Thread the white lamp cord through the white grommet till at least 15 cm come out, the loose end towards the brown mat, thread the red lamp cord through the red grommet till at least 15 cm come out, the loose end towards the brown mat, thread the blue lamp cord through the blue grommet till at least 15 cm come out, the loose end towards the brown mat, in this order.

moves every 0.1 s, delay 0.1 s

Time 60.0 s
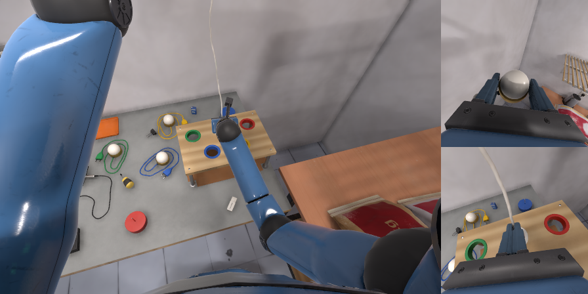C555 R501671403492560579599500510003e538648284 L509479400567531568571500430061e462530320 E492555

R501519499500501500500 L505517504500499501500
R501519499 L504517504499499501500
R500518499 L503516503499499501500
R499516499 L502514502500498501500
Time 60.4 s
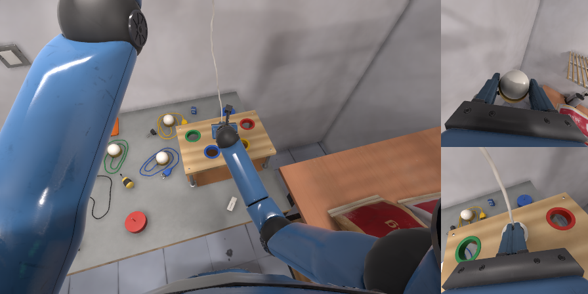C555 R501679403492560580600500510003e538648282 L511487402565533568572500431061e463537321 E492555

R499513499500500500540 L502511500500498501500
R499507499500500500540 L501506499
R500502499500500500540
R500499499500500500540
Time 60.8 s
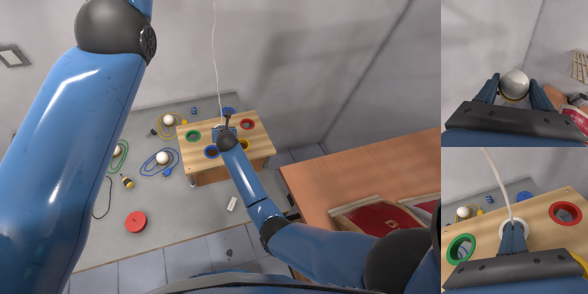C555 R501683403492560580600500510007e538648283 L511491402564534569573500432061e465540322 E492555

R500499499500500500540
R500499499500500500540
R500499499500500500528
hold
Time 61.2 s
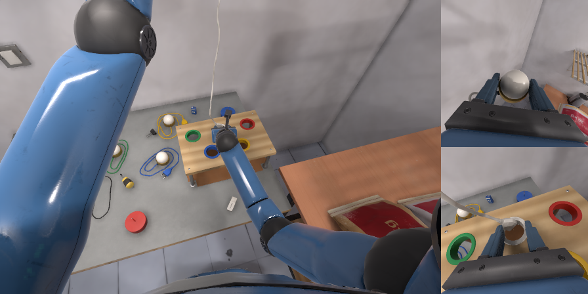C555 R501683403492560580600500510059e538648283 L511491402564534569573500432061e465540322 E492555

hold
hold
R500498500 L500499498
R500493500501500500500 L500503498
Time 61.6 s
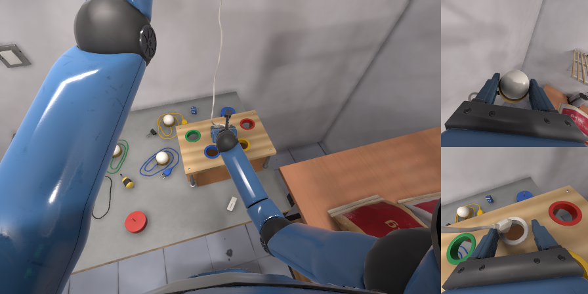C555 R501683403492560580600500510070e538648283 L511491402564534569573500432061e465540322 E492555

R499485501502500500500 L500507499
R498475501503500500500 L500513499
R498464502504500500500 L500519499
R498458503504500500500 L500526499
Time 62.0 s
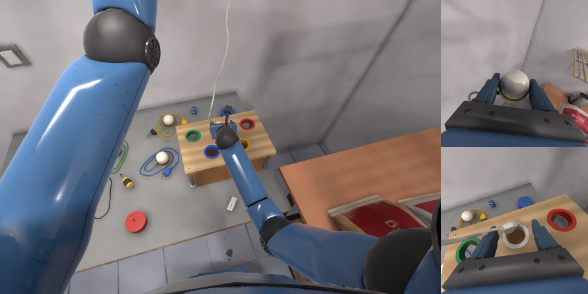C555 R500673403492557582600500510070e538648283 L511497402564534569573500432061e465547324 E492555

R498456504503500500500 L500529499
R499458503 L500527499
R500461503 L500522499
R500471502 L500516499
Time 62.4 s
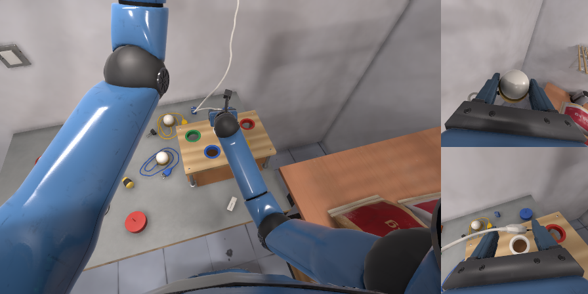C555 R500654405492555583600499510070e536647286 L511509402564534569573500432061e465560325 E492555

R500481501 L500510498
R500490500
L500500498
hold
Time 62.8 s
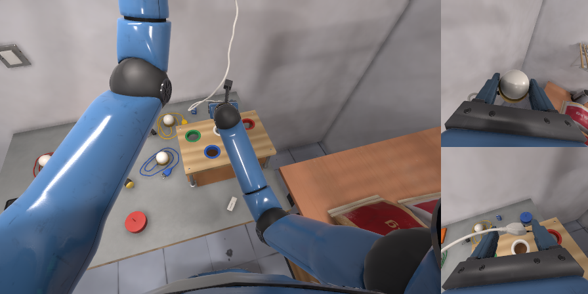C555 R500650406492555583600499510070e535646288 L511512402564534569573500432061e465563325 E492555

hold
L500498499
hold
R500499498 L501498499
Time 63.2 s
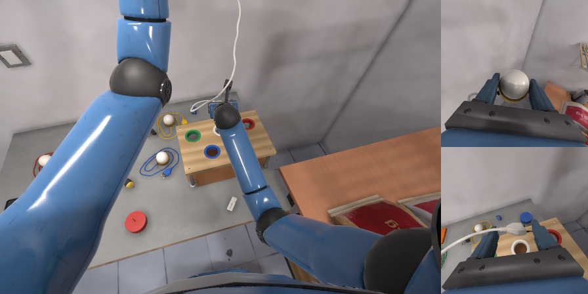C555 R500650406492555583600499510070e535646288 L511512402564534569573500432061e465563325 E492555

L502498500
L501498499
R501499499
hold
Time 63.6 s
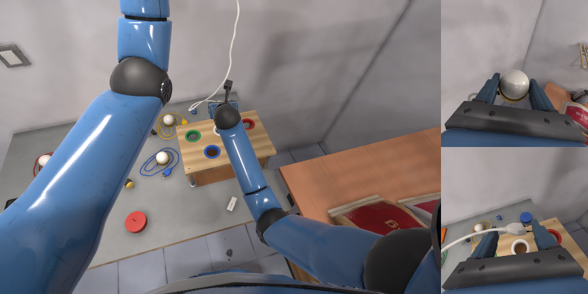C555 R500649405492555583600499510070e535646288 L512512403564534569573500432061e466563325 E492555

hold
hold
hold
hold
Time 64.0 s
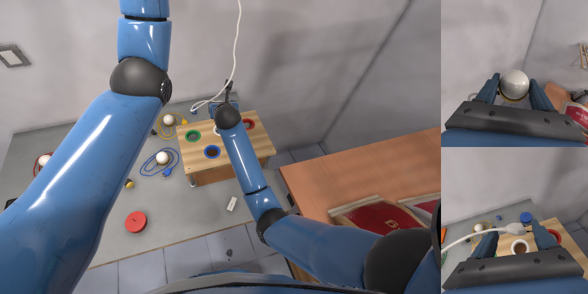C555 R500649405492555583600499510070e535646288 L512512403564534569573500432061e466563325 E492555

R500501499500500500524 L500490499
R500504499 L500480499
R500508499 L500468498
R500511499 L500460498
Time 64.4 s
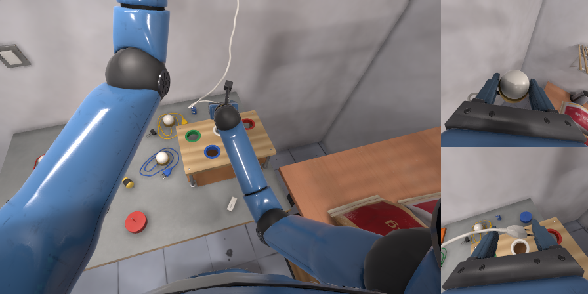C555 R500652405492555583600499510070e536646287 L512505403564534569573500432061e466555325 E492555

R500514499 L500455498
R500516499 L500454498
R500515499 L500455498
R500512499 L499457498
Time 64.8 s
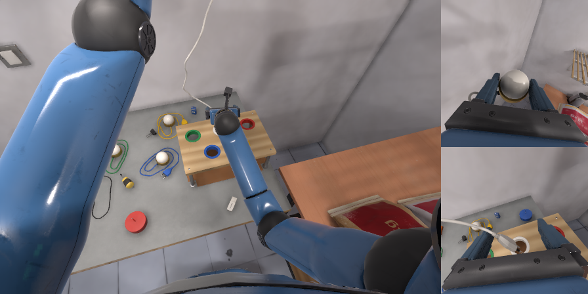C555 R500658405492555583600499509094e536647286 L512486403564534569573500432061e464533320 E492555

R500508499 L499465498
R500506499 L499475498
L500486499
hold
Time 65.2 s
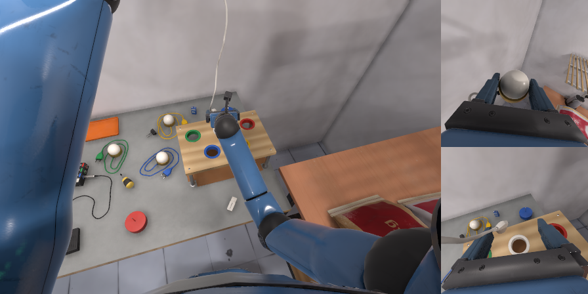C555 R500661406492555583600499510094e537647285 L512475403564534569573500432061e463517313 E492555

hold
hold
R500500499
hold
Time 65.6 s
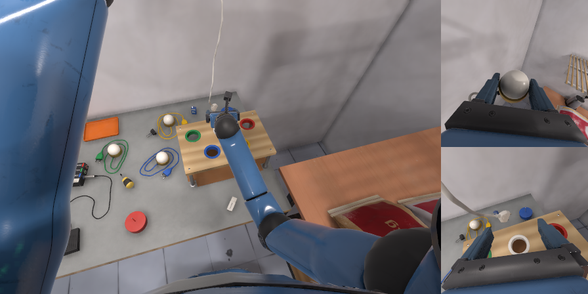C555 R500661405492555583600499510094e537647285 L512475403564534569573500432061e463517312 E492555

L499498497
hold
hold
R500499499
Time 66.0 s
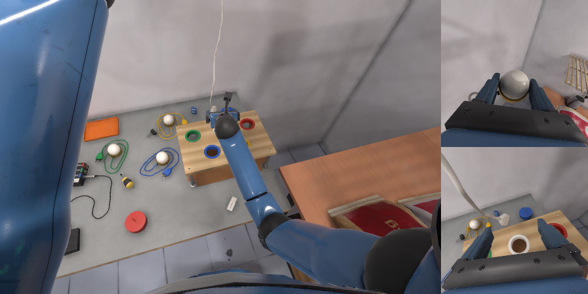C555 R500661405492555583600499510094e537647285 L512475403564534569573500432061e463517313 E492555

hold
hold
hold
hold
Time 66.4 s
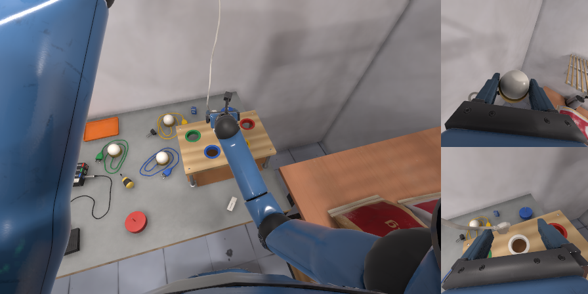C555 R500661405492555583600499510094e537647285 L512475403564534569573500432061e463517313 E492555

hold
L500499498
hold
hold
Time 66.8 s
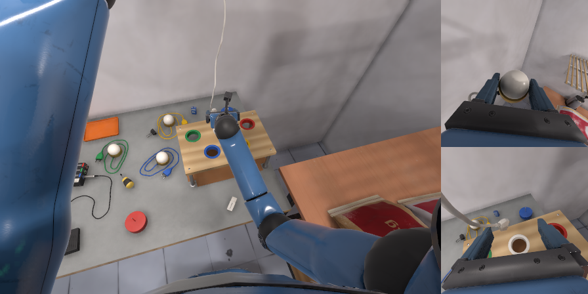C555 R500661405492555583600499510094e537647285 L512475403564534569573500432061e463518313 E492555

hold
hold
hold
hold
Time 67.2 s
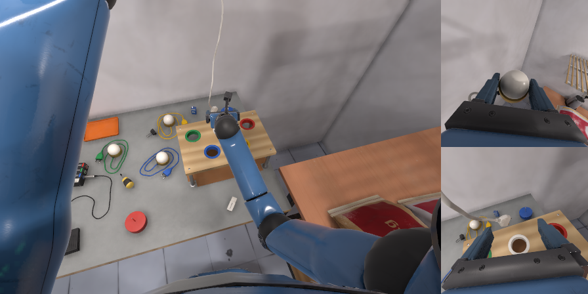C555 R500661405492555583600499510094e537647285 L512475403564534569573500432061e463518313 E492555

hold
hold
hold
hold
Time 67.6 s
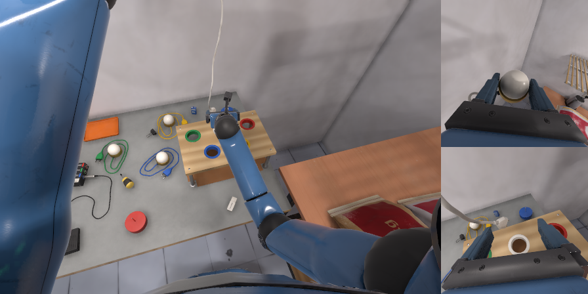C555 R500661405492555583600499510094e537647285 L512475403564534569573500432061e463518313 E492555

hold
hold
hold
hold
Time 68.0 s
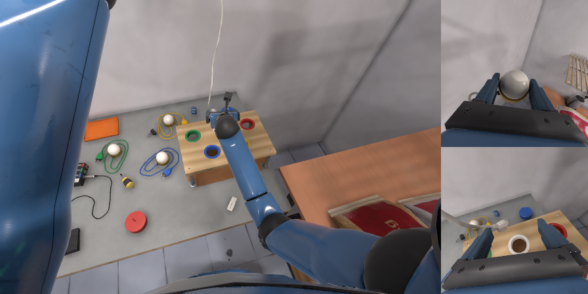C555 R500661405492555583600499510094e537647285 L512475403564534569573500432061e463518313 E492555

hold
hold
hold
hold
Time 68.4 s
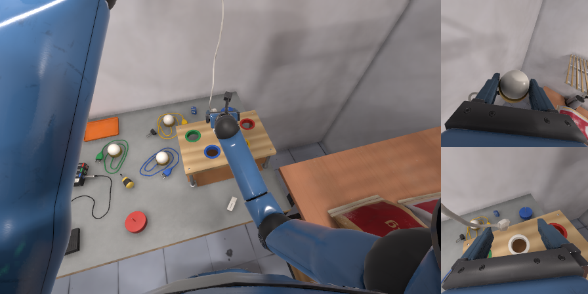C555 R500661405492555583600499510094e537647285 L512475403564534569573500432061e463518313 E492555

hold
hold
hold
hold
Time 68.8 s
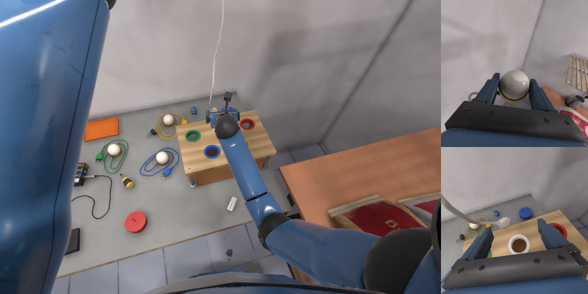C555 R500661405492555583600499510094e537647285 L512475403564534569573500432061e463518313 E492555

hold
hold
hold
hold
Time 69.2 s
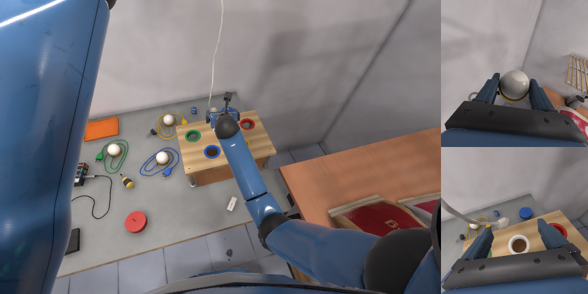C555 R500661405492555583600499510094e537647285 L512475403564534569573500432061e463518313 E492555

hold
hold
hold
R497499500504503500500
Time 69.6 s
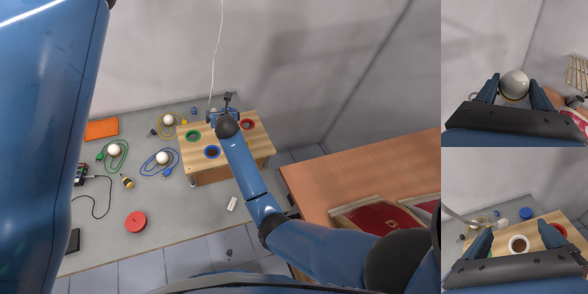C555 R500661405492555583600499510094e537647285 L512475403564534569573500432061e463518313 E492555

R495498500508506500500
R492497500511509499500
R490495501514512498500
R489494503516513498500
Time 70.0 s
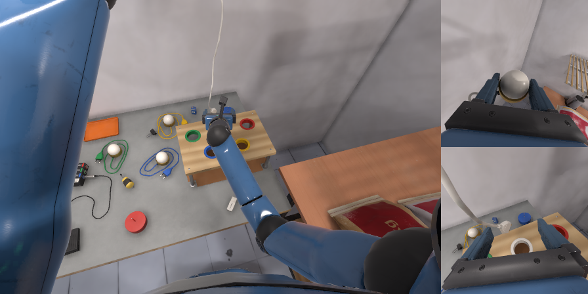C555 R497660406505541591600498496094e533647283 L512475403564534569573500432061e463518313 E492555

R490494505516513499481
R491494507515513499500
R491493508515512498466
R492494507513510499500
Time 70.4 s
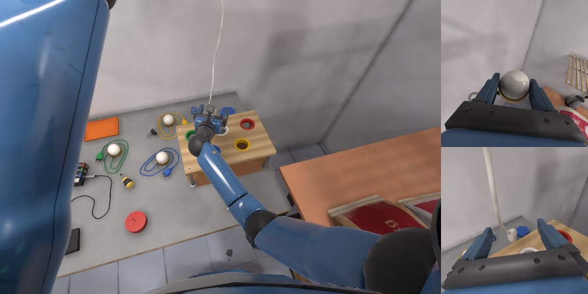C555 R493658409523519595597498476079e526643288 L512475403564534569573500432061e463518313 E492555

R494495505510508499500
R497496502
R499498500502501500500
hold
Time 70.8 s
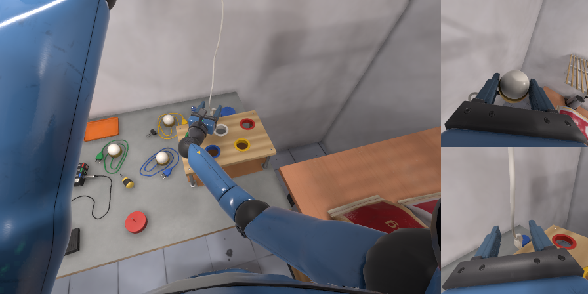C555 R491657410530509595595500469060e521640291 L512475403564534569573500432061e463518313 E492555

hold
hold
hold
hold
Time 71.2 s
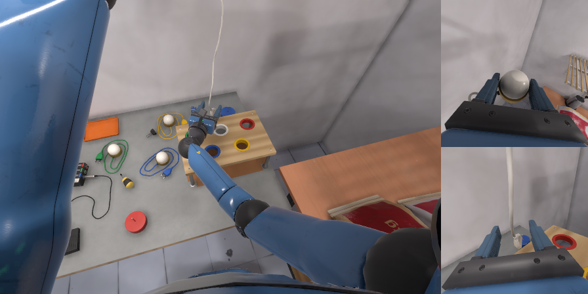C555 R491657411530509595595500469060e521640292 L512475403564534569573500432061e463518313 E492555

R500499500
hold
hold
hold
R499502501500500500460
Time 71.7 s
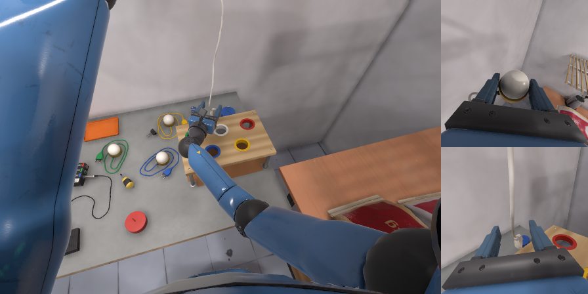C555 R491657411530509595595500469060e521640292 L512475403564534569573500432061e463518313 E492555

R498503503500500500460
R498502502500500500460
R499500500500500500460
R500500499500500500461
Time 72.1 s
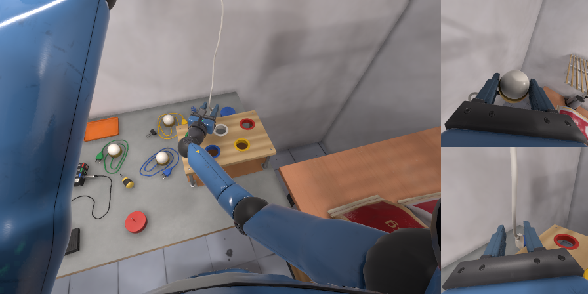C555 R491658412530509595595500469024e520639293 L512475403564534569573500432061e463518313 E492555

R500499499
hold
hold
R502501499497498500500
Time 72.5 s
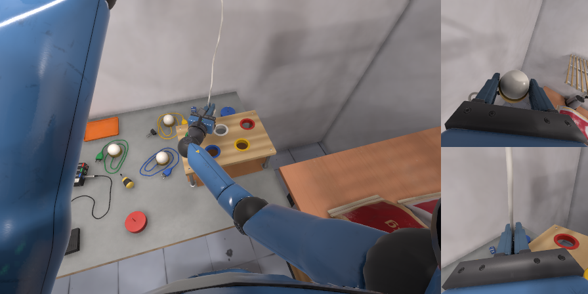C555 R491658412530509595595500469008e520639293 L512475403564534569573500432061e463518313 E492555

R504502498493495501500
R507503497490492501500 L500500499
R509503497488491501500 L501500498
R509503496487490502500 L501500498
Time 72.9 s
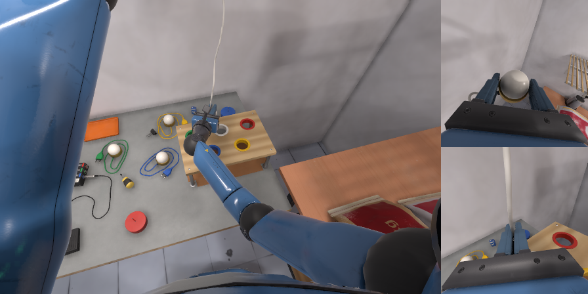C555 R493659411522521595597498478008e525642290 L512476403564534569573500432061e463518313 E492555

R508503496487490502500 L501501498
R508504496487489501500 L500502499
R509504496486489501500 L499502499
R508504496486490502500
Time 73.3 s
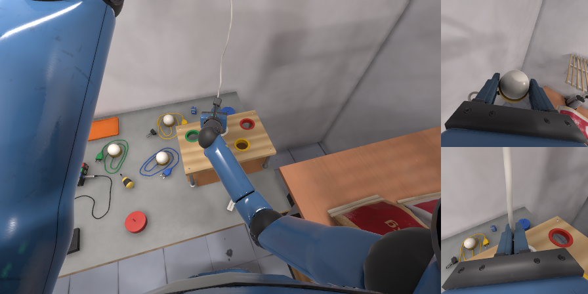C555 R497661410507540591600498494008e531645287 L512477403564534569573500432061e463520314 E492555

R507504495487490502500 L499500499
R506503495489491501500
R505501496492493501500 L500500498
hold
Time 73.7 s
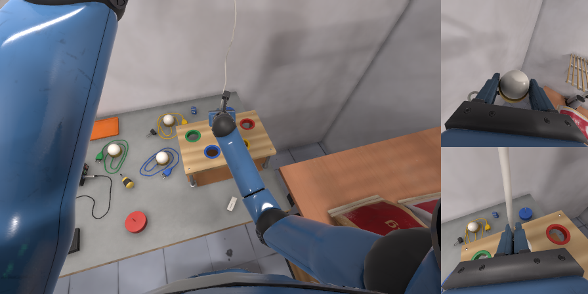C555 R500663408492557582600500509008e536646288 L512477402564534569573500432061e463522315 E492555

R501499499499499500500
R500500499
hold
hold
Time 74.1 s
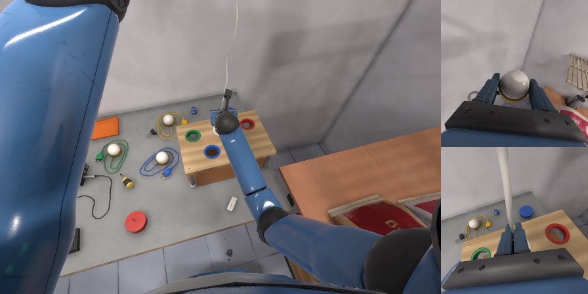C555 R500663408492558581600500510008e536646288 L512478402564534569573500432061e463522315 E492555

hold
R500506499 L500507501499500501500
R500514499 L500516503498500502500
R500518500 L500522504498500502500
